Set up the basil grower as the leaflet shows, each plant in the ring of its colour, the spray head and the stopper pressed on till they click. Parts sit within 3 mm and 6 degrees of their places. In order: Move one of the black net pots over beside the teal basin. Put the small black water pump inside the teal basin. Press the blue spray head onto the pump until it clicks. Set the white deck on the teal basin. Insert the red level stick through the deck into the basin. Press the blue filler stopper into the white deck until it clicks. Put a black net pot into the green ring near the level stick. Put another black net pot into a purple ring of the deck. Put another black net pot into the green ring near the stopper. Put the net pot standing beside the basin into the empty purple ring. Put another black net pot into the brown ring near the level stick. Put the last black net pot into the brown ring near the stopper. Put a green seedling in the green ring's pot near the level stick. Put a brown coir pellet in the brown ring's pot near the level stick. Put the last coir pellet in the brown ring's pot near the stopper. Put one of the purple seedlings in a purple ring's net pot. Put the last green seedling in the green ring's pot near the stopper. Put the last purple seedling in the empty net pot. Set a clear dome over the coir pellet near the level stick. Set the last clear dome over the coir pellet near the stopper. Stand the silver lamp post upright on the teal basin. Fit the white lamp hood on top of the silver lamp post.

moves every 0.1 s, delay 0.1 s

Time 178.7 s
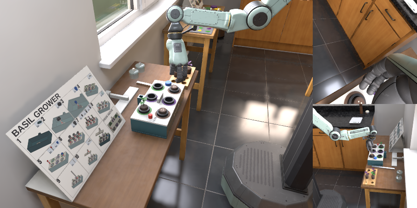C537 R524640495494597524514525404049t520522649i531590650m509591650r487549579e602578505

B540500497
B532500498
B519500499
hold
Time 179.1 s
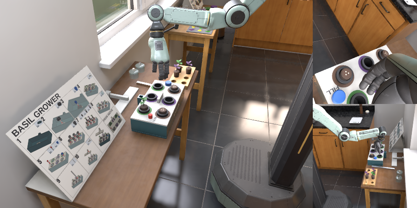C537 R505641502495597524513524404049t520522649i531590650m509591650r487549579e585577512

hold
hold
hold
hold
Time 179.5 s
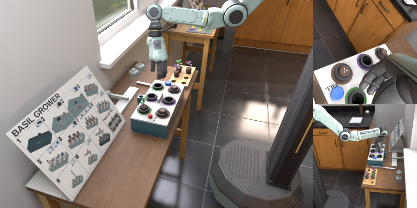C537 R505641503495597524513524404049t520522649i531590650m509591650r487549579e584577512

hold
hold
hold
R503494503500507501500
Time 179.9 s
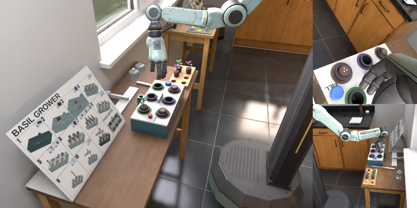C537 R504641503495597524513524404049t520522649i531590650m509591650r487549579e584577512

R504490508500515502500
R506492512500517502500
R508495515500518502500
R508498515501518502500
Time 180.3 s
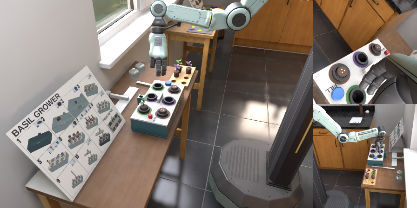C537 R506638506497597525495524403049t520522649i531590650m509591650r487549579e590581514

R508500515501518502500
R508501515500518502500
R508501515500517502500
R508501516501517502500
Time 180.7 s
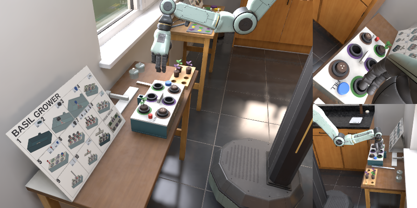C537 R510638513501597525467524409049t520522649i531590650m509591650r487549579e599587515

R508502515501517502500
R508503515501518502500
R508503515501518503500
R508502515501517503500
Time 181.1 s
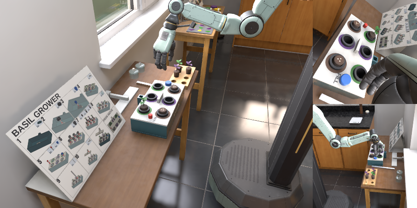C537 R514638520505597525443523421049t520522649i531590650m509591650r487549579e607591516

R509502516501517502500
R508503516501517502500
R508504515500518502500
R508504515500518502500
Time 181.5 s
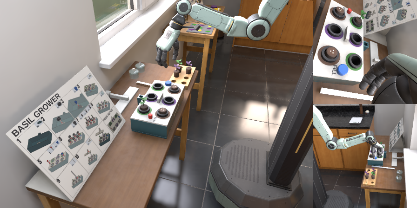C537 R518639527508597524423521440049t520522649i531590650m509591650r487549579e615594516

R508504515501517502500
R508503515501517502500
R508504515501517503500
R508505515501518503500
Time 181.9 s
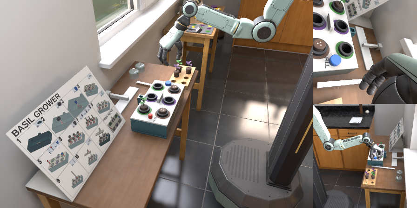C537 R521641533511597521409519464049t520522649i531590650m509591650r487549579e622596515

R508505515501518502500
R508505514501517502500
R508506514501517502500
R507506514501517502500
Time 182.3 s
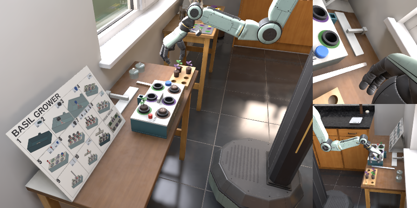C537 R525643539513597518402516487049t520522649i531590650m509591650r487549579e628597514

R507507514501518502500
R507509513501518502500
R506512511501516502500
R504513507501512502500
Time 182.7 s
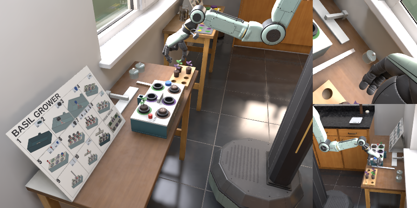C537 R529647546515598515402512518049t520522649i531590650m509591650r487549579e632598513

R502512503501508501500
R501507500500504500500
R500502500
hold
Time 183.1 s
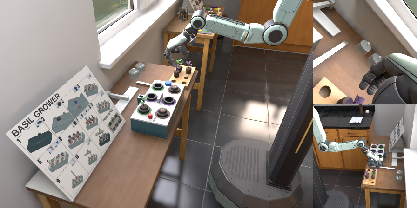C537 R530652548515598513406510532049t520522649i531590650m509591650r487549579e633598512

R500500500
R500501500
R499507500
R498515500501501500500
R499519500
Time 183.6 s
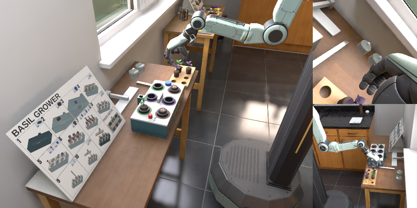C537 R530652548515598513406510532049t520522649i531590650m509591650r487549579e633598512

R500521500
R500521500
R500519500
R500515500
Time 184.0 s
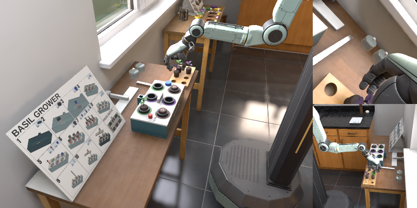C537 R529662548516598514406510533049t520522649i531590650m509591650r487549579e633598512

R500510500
hold
R500501500
hold
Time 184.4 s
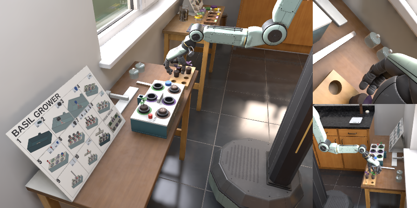C537 R529667548515598514406510533049t520522649i531590650m509591650r487549579e633598512

hold
Rt500502500i500497500m500498500
Rt500505500i500494500m500495500
Ri500494500
Rt500504500i500494500m500495500
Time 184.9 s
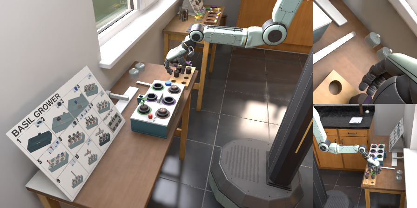C537 R529667548515598514406510533043t520525649i531586650m509588650r487549579e633598512

Rt500504500i500494500m500495500
Rt499504500i500493500m500495500
Rt499504500i500493500m500495500
Rt500505500i500493500m500495500
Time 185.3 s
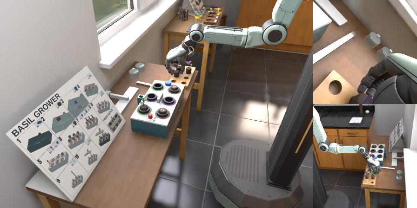C537 R529667548515598514406510533033t520529649i531580650m509582650r487549579e633598512

Rt500505500i500496500m500495500
Rt500500499i500499499m500495500
Rt500499500m500495500
Rt501505499i499495499m500499500
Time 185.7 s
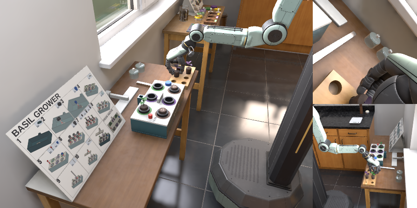C537 R529667548515598514406510533027t519530649i531576651m509576650r487549579e633598512

Rt501510498i499493499m499499499r500500499
Rt501512498r500500496
R501498500t501510498i499493498m500498498
R501489500m500497499r500500496
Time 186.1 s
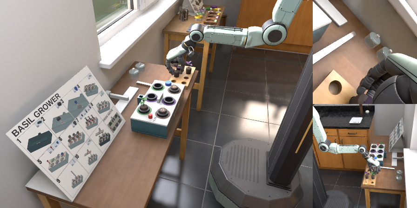C537 R529667548515598514406510533025t519532649i531576651m508576650r487549577e633598512

R500478499r500500497
R496467493500504500500r500500497
R492461485500509500500t501510498i499492498m500497499r500501497
R487463474500512500500t501511498r500501497
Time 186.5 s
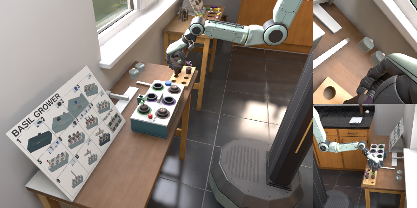C537 R528656546515598513407509537024t519532649i531576651m508576650r487549573e633598512

R482470464500513500500t501512497i498491497m500496498r500501497
R479477458500513499500r500501497
R478483456499513499500
R478487454499513500500i499493498r500501498
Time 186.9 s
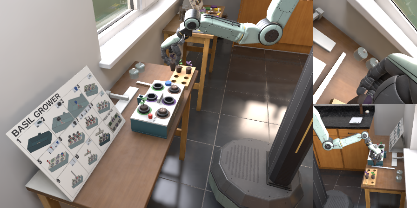C537 R520643530517598510417509554023t518532649i531575650m508576649r487551569e625597509

R478490454500513500500
R477492454500512499500
R477494453499512499500
R478495454499513500500
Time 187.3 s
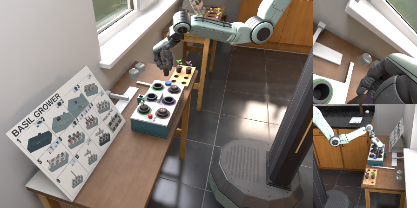C537 R512640512519598507427509568023t518533648i532575650m508576649r487551567e610592503

R478496455499513500500
R478497455499512500500
R479498456500512500500
R482502461500511500500
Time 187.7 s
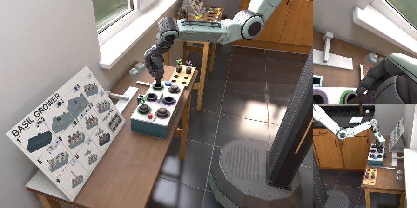C537 R501638488520598502445510583023t518533648i532575650m508576649r487551567e594583492

R485505468499509500500
R490509479499506501500
R495511490499503501500
R499509497
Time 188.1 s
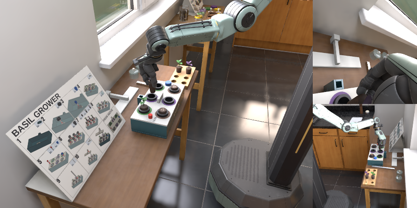C537 R495641476520598499455510589023t518533648i532575650m508576649r487551567e581571483

Rt503511498i498492498
R500500500500500500500
hold
hold
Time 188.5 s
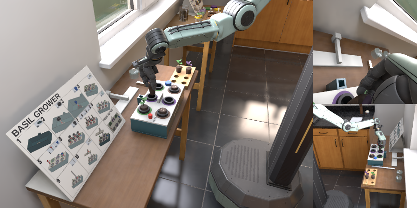C537 R495643475520598499456510589024t519532649i531575651m508576649r487551567e580570482

R500500501500501504500
R499500502500502508500
hold
R500499501
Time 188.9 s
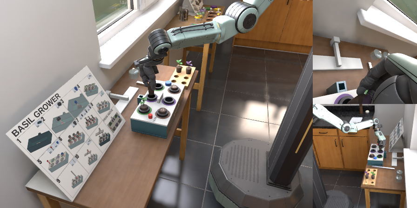C537 R494643476513599498457507590024t519532649i531575651m508576649r487551567e583572483

hold
hold
hold
hold
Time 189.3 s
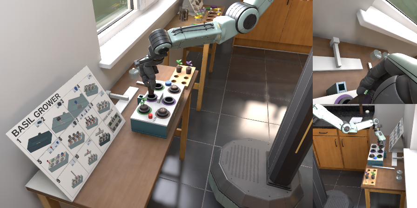C537 R494643476513599498457507590024t519532649i531575651m508576649r487551567e583573483

R500509500500501501500
R500518500500502501500
R500521500
R500519500
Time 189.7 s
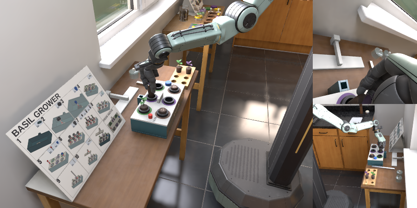C537 R494648476512599498458507591024t519532649i531575651m508576649r487551567e582572482

R501515500
R500509500t501511498
R500504500
hold
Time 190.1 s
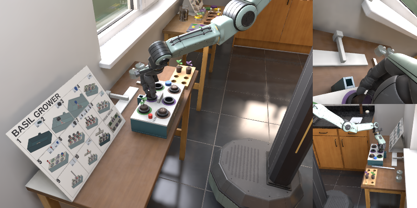C537 R494653476512599498458507591024t519532649i531575651m508576649r487551567e580570482

hold
hold
hold
hold
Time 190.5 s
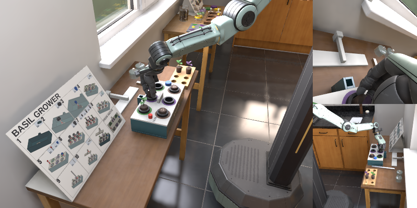C537 R494653476512599498458506591024t519532649i531574651m508576649r487551567e580570482

Rt501506499i499496499m500498500
Rt501500500i500500501m500499500
Rt500499500i500501500m500501500
hold
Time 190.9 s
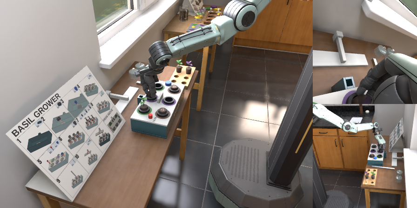C537 R494653476512599498458506591025t519531649i531575651m508576650r487551567e580570482

Rt500500499i500502500m500502500
Rt500499500i500503500m500502500
Rt500496500i500507500m500505500r500500501
Rt500493500i500515499m500508500r500498506
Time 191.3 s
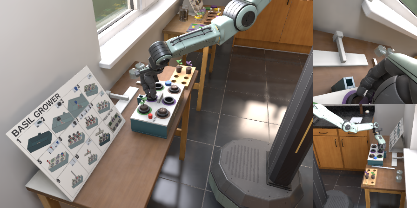C537 R494654476512599498458506591028t519530649i531575650m508578650r487551567e580570482

Rt501492500i500520499m500511500r500499506
Ri500513499r500499506
Rt500498500i500503500r500499506
Ri500497501r500499506
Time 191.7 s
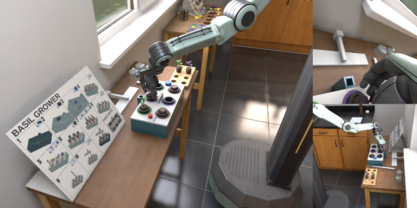C537 R494654476512599498458507591051t519522649i531594649m508589650r487550574e580570482

R500494500m500501500r500499504
R500484500
R501475502500499500500
R502468505500498500500
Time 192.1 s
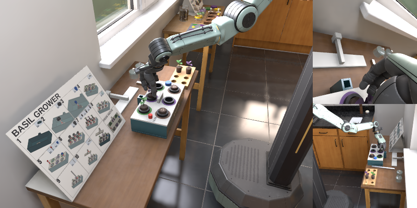C537 R494649476512599498458507590050t519522649i531590650m508590650r487548579e582571482

R505473511500494500500
R509484518500489500500
R512493524500486500500
R513497528499483500500
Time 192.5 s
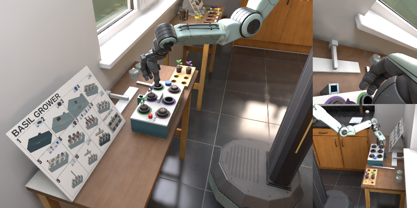C537 R497639482512599499447507585050t519522649i531590650m508591650r487548579e589579487

R515499530499482501500
R515500530499483501500
R514501529499483501500
R513501529499482501500
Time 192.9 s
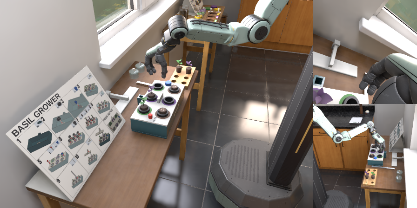C537 R503638495510599501426507567050t519522649i531590650m508591650r487548579e604589497

R514502529499482501500
R514502529499483501500
R514502529499483501500
R514502529499483501500
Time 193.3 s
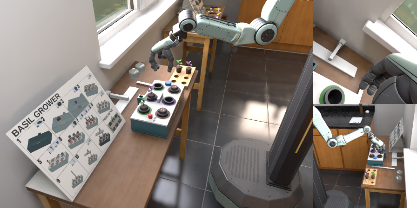C537 R509639508509600502410507544050t519522649i531590650m508591650r487548579e616594505

R514503529499483501500
R514503529500483501500
R513503529500482501500
R514503529499482501500
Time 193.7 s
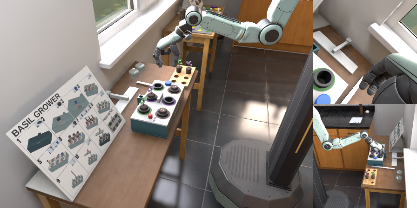C537 R515640521506600503402506518050t519522649i531590650m508591650r487548579e626597510

R514502529499483501500
R514504529499483501500
R513504529499483501500
R513504529499483501500
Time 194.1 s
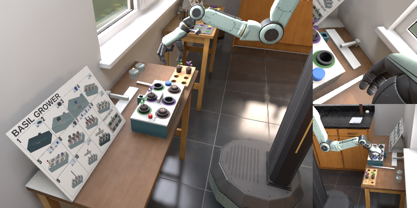C537 R521642534503600502401504491050t519522649i531590650m508591650r487548579e630597513

R513504529499482500500
R514505528499482500500
R514506529499483501500
R513507529499483501500
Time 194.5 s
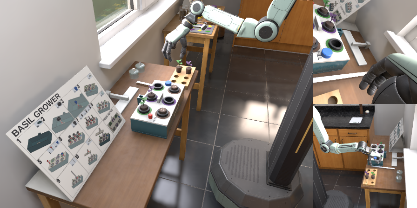C537 R527644547501600501407502464050t519522649i531590650m508591650r487548579e628597519

R513508528500482500500
R512509527500482500500
R511512523499485500500
R507513514499490500500
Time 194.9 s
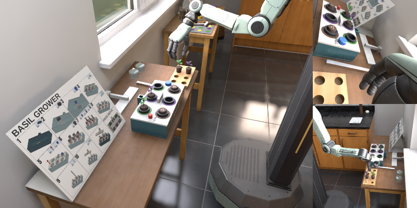C537 R533648559499600500420500440050t519522649i531590650m508591650r487548579e623594527

R503512506500494500500
hold
R500501500
R500500500
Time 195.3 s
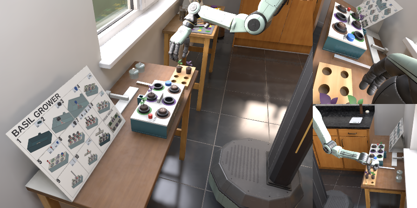C537 R534652562499600500425499434050t519522649i531590650m508591650r487548579e620593531

hold
Rt500503500i500497500m500498500
Rt500502500i500499500m500499500
Rt501506499i500497499m500498499r500500499
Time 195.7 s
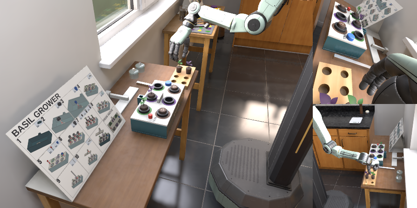C537 R534652562499600500425499434049t519522649i531590650m508590650r487548579e620593531

Rt500502500i500498500m500499500r500500501
R500502500t500502500
R499509500t500499500i500501500m500501501r500500501
R499516500500500499500i500501500m500499500
